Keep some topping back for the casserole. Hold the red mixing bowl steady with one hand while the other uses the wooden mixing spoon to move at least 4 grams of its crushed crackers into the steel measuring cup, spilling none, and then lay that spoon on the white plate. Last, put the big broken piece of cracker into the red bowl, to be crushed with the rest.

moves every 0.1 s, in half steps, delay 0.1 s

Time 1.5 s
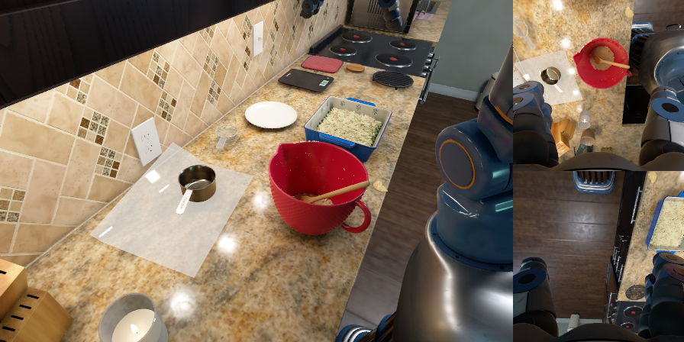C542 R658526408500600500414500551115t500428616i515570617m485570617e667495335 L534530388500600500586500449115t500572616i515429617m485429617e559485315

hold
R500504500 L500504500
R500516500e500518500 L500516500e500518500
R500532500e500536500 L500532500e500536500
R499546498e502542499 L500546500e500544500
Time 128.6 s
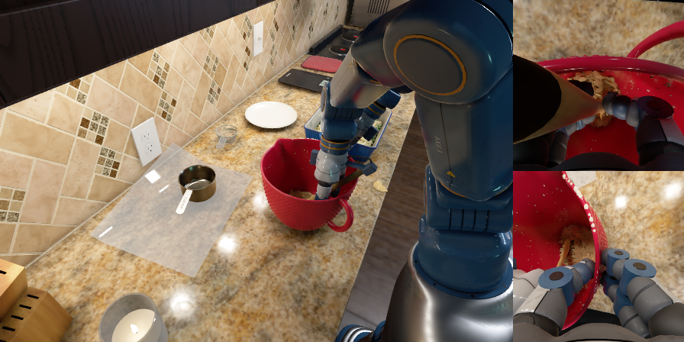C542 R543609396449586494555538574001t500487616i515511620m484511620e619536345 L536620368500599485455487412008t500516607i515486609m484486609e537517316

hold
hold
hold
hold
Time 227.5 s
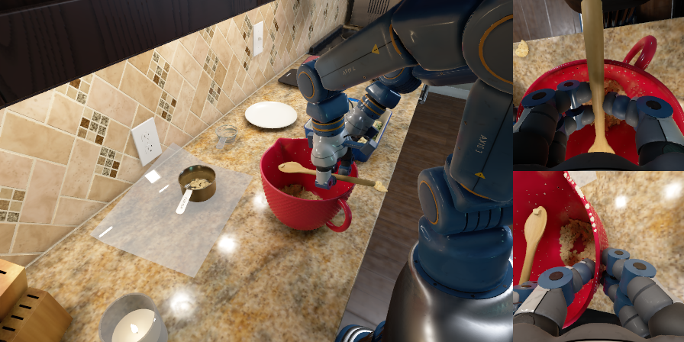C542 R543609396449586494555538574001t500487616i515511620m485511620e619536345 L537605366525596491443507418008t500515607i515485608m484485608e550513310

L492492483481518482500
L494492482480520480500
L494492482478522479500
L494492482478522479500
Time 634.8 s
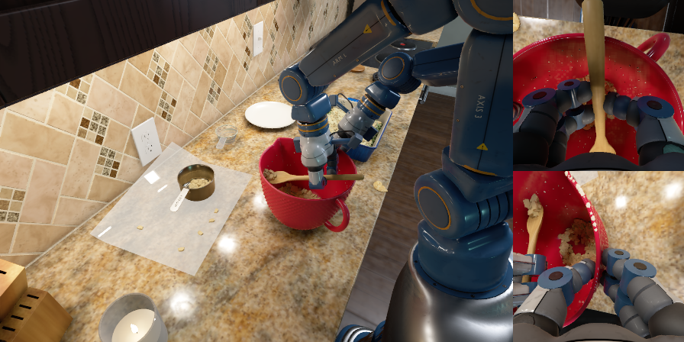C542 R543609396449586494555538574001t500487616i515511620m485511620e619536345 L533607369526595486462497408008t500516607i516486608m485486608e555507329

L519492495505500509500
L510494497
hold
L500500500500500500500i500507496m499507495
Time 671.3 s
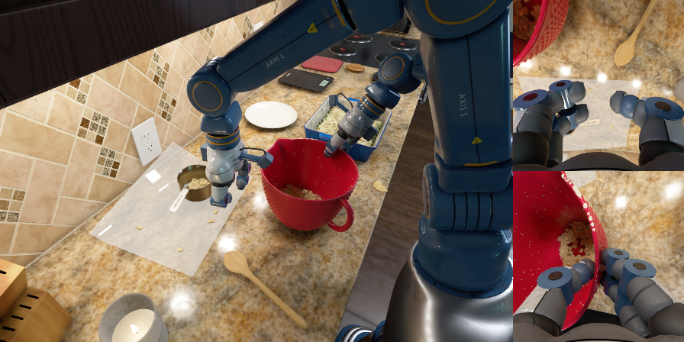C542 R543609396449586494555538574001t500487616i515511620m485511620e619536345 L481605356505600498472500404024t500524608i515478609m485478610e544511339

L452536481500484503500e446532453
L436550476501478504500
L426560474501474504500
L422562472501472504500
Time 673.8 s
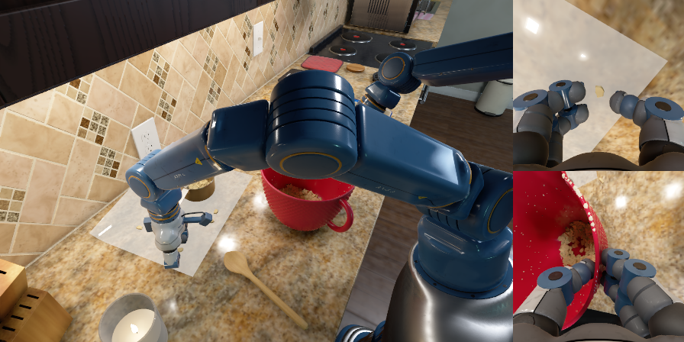C542 R543609396449586494555538574001t500487616i515511620m485511620e619536345 L450641348500600500512500401024t500524608i515478609m485478610e509545320

Lt500495500i500505500m500505500
Lm500505500
L500500500t500495500i500505500m500506500
Lt500495500i500505500m500506500
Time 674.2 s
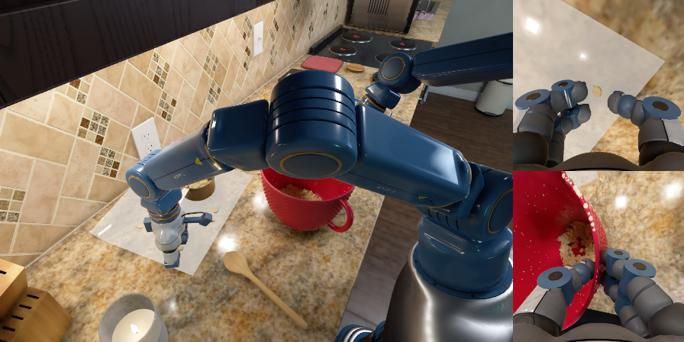C542 R543609396449586494555538574001t500487616i515511620m485511620e619536345 L450641348500600500512500401017t500520608i515481610m485481610e509545320

Lt500495500i500505500m500506500
Lt500495500i500506501m500507502
Lt500495499i500507502m500507501
Lt500495499i500507501m500507500
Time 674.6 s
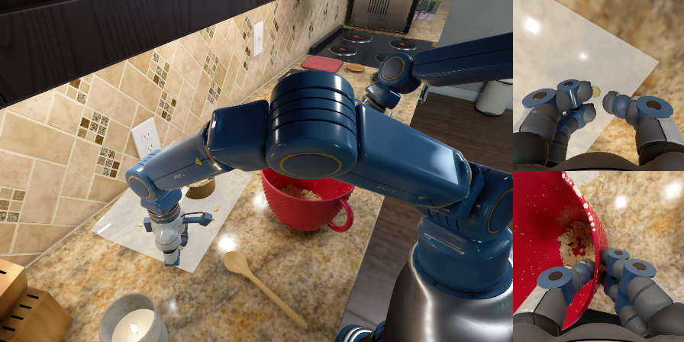C542 R543609396449586494555538574001t500487616i515511620m485511620e619536345 L450641348500600500512500401007t500515608i515486610m485487611e509545320

Lt500495500i500506500
Lt500495500i500505499m500504499
Lt500495500i500504499m500504498
Lt500495500i500504499m500504498
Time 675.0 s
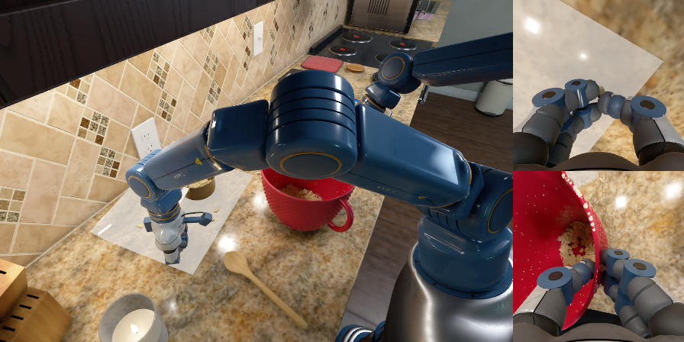C542 R543609396449586494555538574001t500487616i515511620m485511620e619536345 L450641348500600500512500401000t500510608i515492611m485493611e509545320

Lt500495500i500504498
Lt500499499i500501499m500501499
Lt500497498i500503498m500504498
L500500500t500497497m500504497
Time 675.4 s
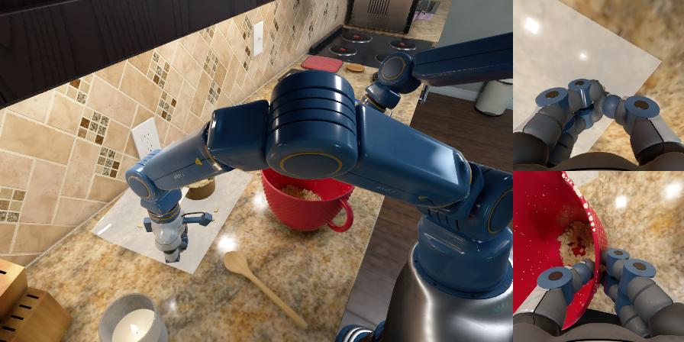C542 R543609396449586494555538574001t500487616i515511620m485511620e619536345 L450641347500600500512500401000t500506609i516495610m484494611e509545320

L500496500
L500492500
L500486500
L500484500
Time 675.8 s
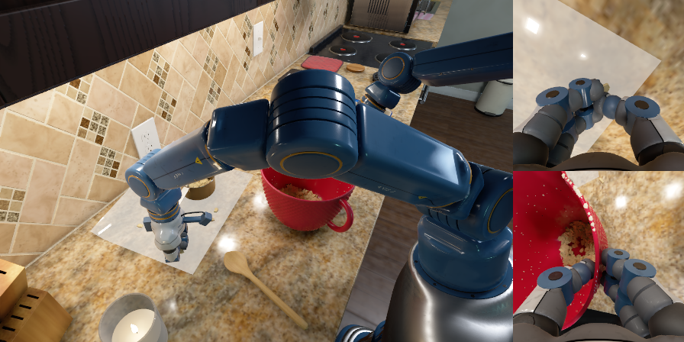C542 R543609396449586494555538574001t500487616i515511620m485511620e619536345 L450640348500600500512500401000t500506608i517496610m484495610e510545320

L500488500
hold
hold
hold
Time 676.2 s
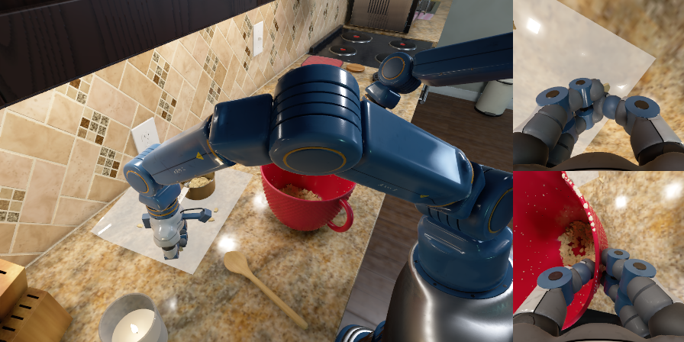C542 R543609396449586494555538574001t500487616i515511620m485511620e619536345 L450638348500600500512500401000t500506608i517496610m484495610e510543320

hold
hold
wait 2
Lt500502500i498498501m501499500
hold
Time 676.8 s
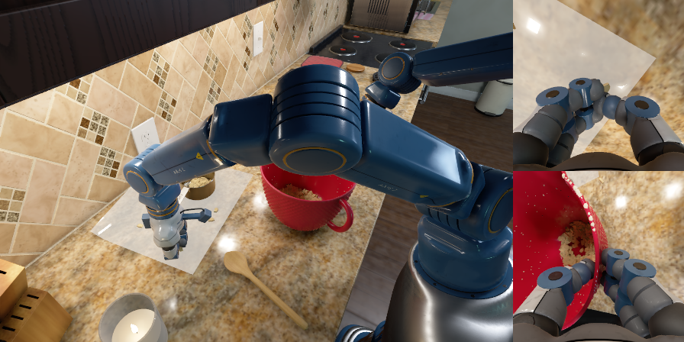C542 R543609396449586494555538574001t500487616i515511620m485511620e619536345 L450638348500600500512500401000t500506608i517496610m484495610e510543320

Lt500497498i498501499m501503498
Li499502498
hold
Ri499497499m501496499
Lt500502501i499498501m501499501
hold
Lt500502500i499499501
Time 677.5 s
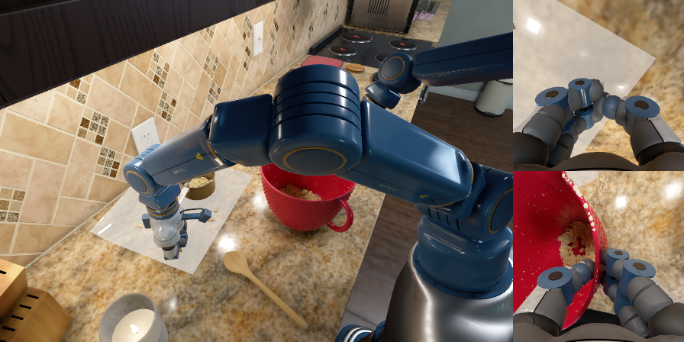C542 R543609396449586494555538574001t500487616i515511620m485511621e619536345 L450638348500600500512500401000t500506608i517495610m484495610e510543320

hold
Lm501500500
hold
Lt500499499i499501499m500501499
hold
Lt500495498i499503498m500504497
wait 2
Lt500501501i499499501m501499501
Lt500502500i499499500
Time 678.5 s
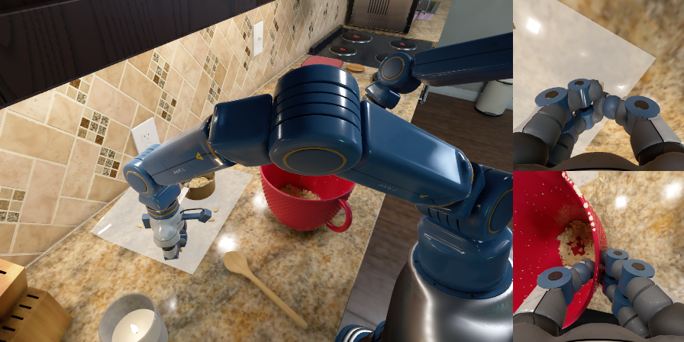C542 R543609396449586494555538574001t500487616i515510620m485511621e619536345 L450638348500600500512500401000t500507608i516494611m484494611e510543320

Lt500502500
hold
Li499501500
Lm501500500
Lt500496498i500504498m501504497
Lt500495498
hold
L506486498t500502500i499499500m501499500
L514468492t500502500
Ri501498499m500497498 L524448489
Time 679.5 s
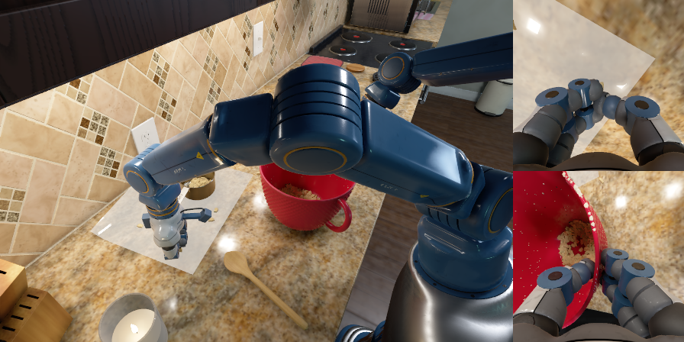C542 R543609396449586494555538574001t500487616i515510620m485511621e619536345 L450637347500600500512500401000t500506608i516495611m484495610e511542320

L534432491500504500500
L548428500499514498500i499501500
L562434515499524496500
L572438525498530494500
